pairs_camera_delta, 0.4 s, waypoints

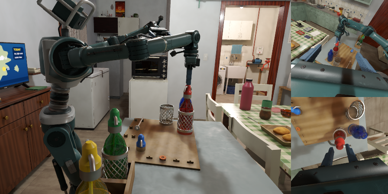R 211 -75 969, -2 97 23, 15 -23 96, 38. L 110 -373 1229, 29 57 -77, -95 5 -32, 110. Base. Camera 421, 2 -97 -23

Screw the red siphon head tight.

R: position x=-1 y=+27 z=+7 rotation rx=+0.7 ry=-31.1 rz=-7.5 grip=-22 | L: position x=+0 y=+0 z=+0
